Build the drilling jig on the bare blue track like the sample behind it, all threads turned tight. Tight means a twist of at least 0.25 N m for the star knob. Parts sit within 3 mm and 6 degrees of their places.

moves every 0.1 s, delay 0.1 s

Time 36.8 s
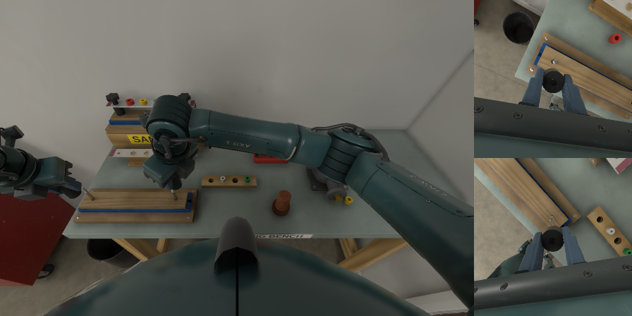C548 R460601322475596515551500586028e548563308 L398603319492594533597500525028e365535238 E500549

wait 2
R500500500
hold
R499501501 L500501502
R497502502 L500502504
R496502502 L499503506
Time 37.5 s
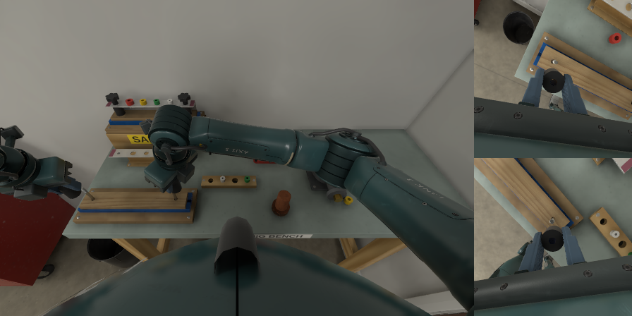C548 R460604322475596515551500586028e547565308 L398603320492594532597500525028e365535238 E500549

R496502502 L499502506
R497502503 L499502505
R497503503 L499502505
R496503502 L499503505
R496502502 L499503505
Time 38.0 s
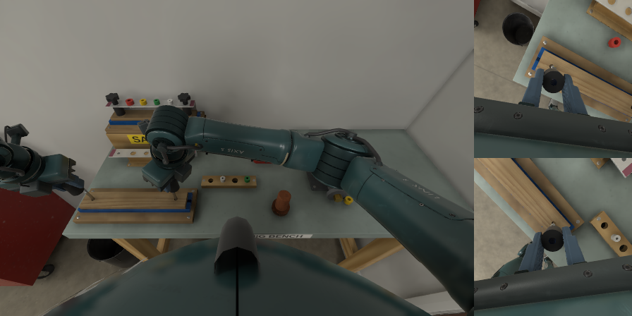C548 R458605323475596515551500586028e546565307 L397604323492594532597500525028e365536241 E500549

R496502502 L499502505
R496502502 L499502505500500499500
R496502502 L499502505
R497503501 L499504503
R499505501 L500505501
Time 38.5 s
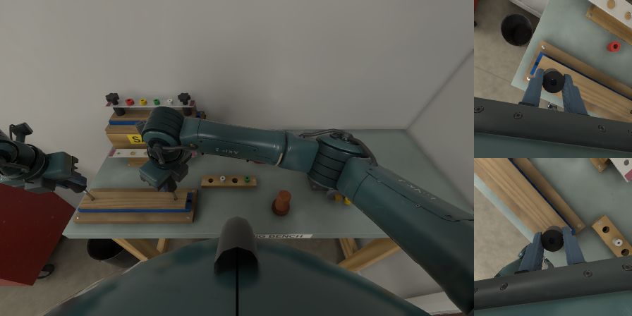C548 R455606324475596515551500586028e543565307 L397606325493594532597499525028e365538243 E500549

R500506500 L500505500
R501506500500500499500 L500505500
R500504500 L500504500
hold
hold
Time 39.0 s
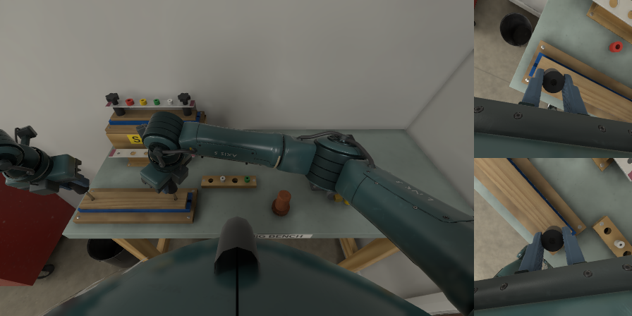C548 R455609324475596515551499586028e543566306 L397608326493594532597499525028e365538244 E500549

R500501500 L500502500
R500509500 L500509500
R500518500 L500518500
R500524500 L500523500
R500525500 L500525499
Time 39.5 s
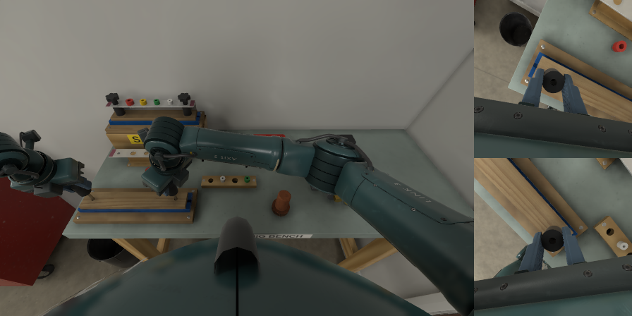C548 R455613324475596515551499586028e543568306 L397612326493594533597499525028e365539245 E500549

R500520500 L500520499
R500513500 L500514499
R500507500 L500507499
hold
hold
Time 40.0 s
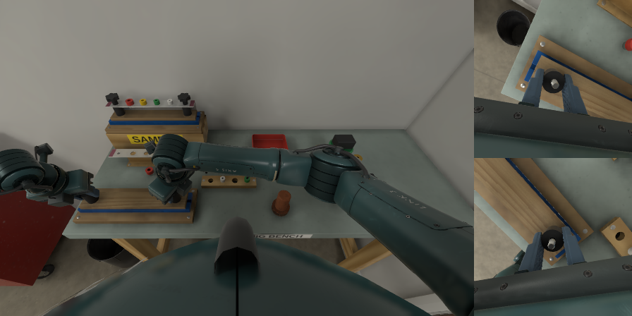C548 R455622325475596515551499586029e543571304 L397621326493594533597499525028e366541247 E500549

R500500500 L500500500500500500500
hold
hold
hold
R500500500500500500515 L500500500500500500515
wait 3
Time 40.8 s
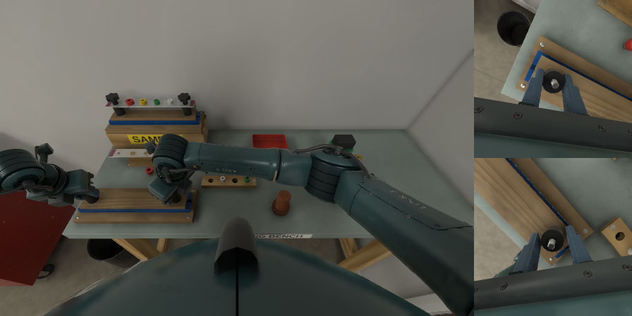C548 R455622325475596515551499586043e543571304 L397621326493594533597499525028e366541247 E500549

hold
hold
hold
hold
R500495499 L500495499
R502483498 L500483498499500500500
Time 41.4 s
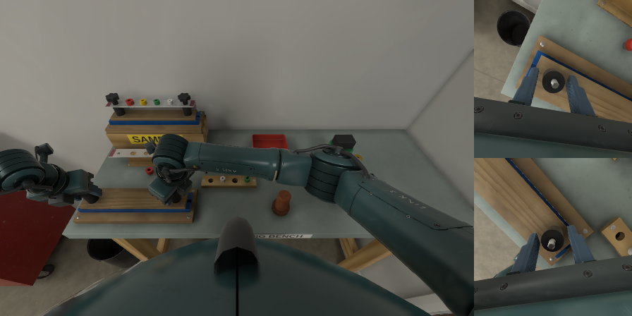C548 R455622325475596515551499586043e543571304 L397621326493594533597499525043e366541247 E500549

R510475495499501500500 L502473493499497500500
R525477487499503499500 L504473482499491499500
R538484479498505498503 L506479474499485499503
R545488474498506498500 L507485476499482499500
R547492474497507498503 L509490486499481499500
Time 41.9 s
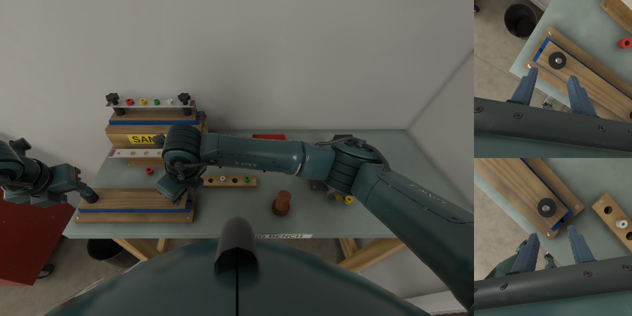C548 R467611318477596515555500583047e552569306 L398609317489595530592498540046e365537241 E500549

R549494477497507498500 L510493501499481499500
R551495481497507497500 L511496514499481500500
R553496485497508497500 L510499523499481500500
R554497489497507498503 L509500527499481499503
R555498494497506498500 L507501526499481499500
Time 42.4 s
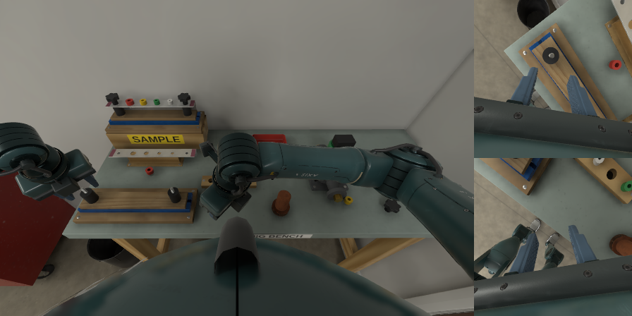C548 R494608307482598513566502575050e574570304 L404607322481595523572498569046e366541250 E500549

R555499497497506497500 L506502526499481499500
R555499500498506497500 L505504529499481500500
R555500502498506498500 L505505533500481500500e517511538
R555500504498505498500 L505505537500482500500
R555500506498505498504 L505505540500482499503
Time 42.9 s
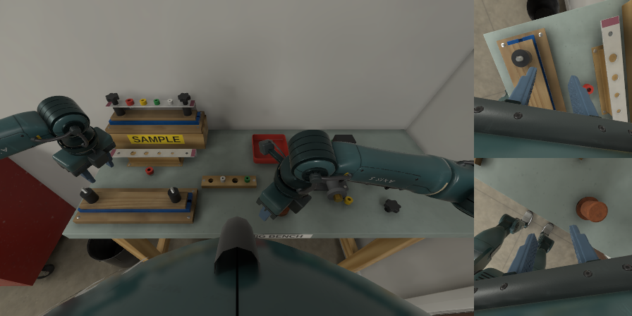C548 R523607306487599511574503568050e601567292 L407608338476596513543499590049e373549269 E500549

R554501508498506498500 L505507543500481499500
R553502510497507498500 L505508547500481500500
R552503513497507497500 L505509550500482500500
R552503516497507497500 L505508548500484500500
R551504518498506498500 L503506537500488500500
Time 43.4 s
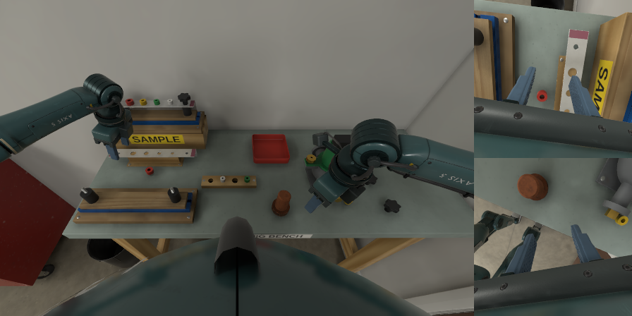C548 R551608311492599508581502558054e622558273 L410612362475597503510500599052e389555290 E500549

R550505519498506498504 L502504524501493500500
R549506521498506498500 L500502512501497500500
R548507523498506498500
R547508526498506498500
R546508527498506498500
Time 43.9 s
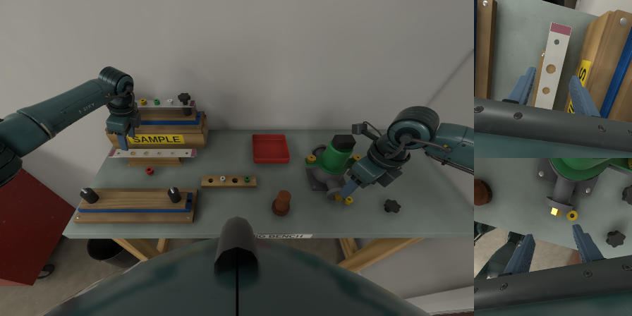C548 R578611323495600504587502549058e628552262 L412614371475597500501500600052e400556300 E500549

R544509528498506498500
R543509530498506498504
R542510531498506497500
R538509529499505498500
R529508523499504498500
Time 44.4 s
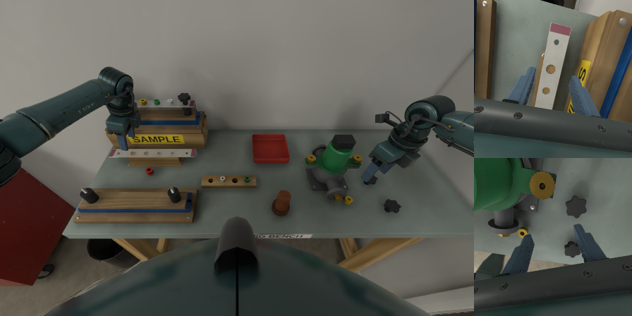C548 R602616338499600500592501539062e627553266 L411614370475597500501500600052e400556299 E500549

R519505516
R508502508500501499500
hold
R500500500
hold
R500505500500500500492 L501504500
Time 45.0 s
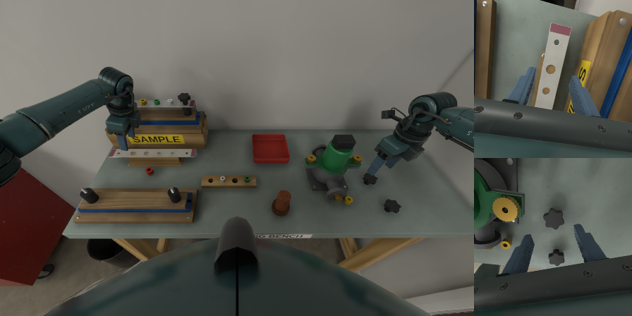C548 R609618344500600500593500536062e624555271 L411614370475597500501500600052e400556299 E500549

R500516502 L502515500
R500525502500501500488 L502525500500499500497
R500528502 L502529500
R500526502 L502525500
R500521501 L501520500
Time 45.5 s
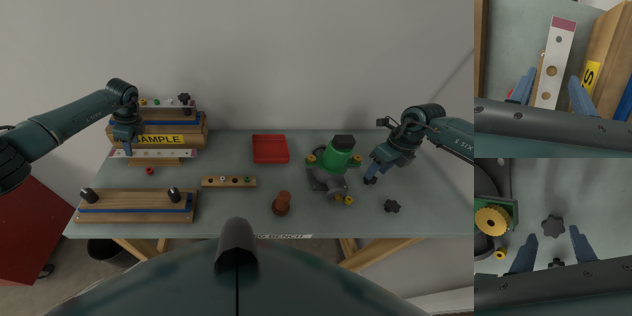C548 R609627345500600500594500535049e622558272 L412623370475597500500500600049e402559300 E500549

R500515500 L500514500
hold
hold
hold
R500500500
